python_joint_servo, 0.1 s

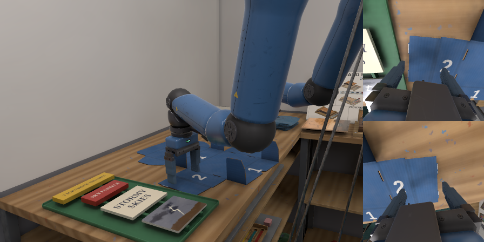R joints 21 18 77 2 -96 -30, 518 -372 41, 0 4 -100, 17 -98 -4, 94. L joints -17 6 93 2 -98 21, 461 92 40, 1 -4 -100, 7 -100 4, 94. Torso joints 781. Base. Camera -187 681 394, 72 -66 -21, -68 -74 -3
right.servo_j([0.360, 0.318, 1.343, 0.035, -1.674, -0.529])
right.gripper.move(0.094)
left.servo_j([-0.295, 0.111, 1.621, 0.036, -1.715, 0.370])
left.gripper.move(0.094)
torso.move(0.781)
base.move(0.000, 0.000, 0.000)

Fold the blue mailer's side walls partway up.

right.servo_j([0.360, 0.319, 1.312, 0.035, -1.644, -0.529])
left.servo_j([-0.296, 0.109, 1.595, 0.036, -1.687, 0.371])
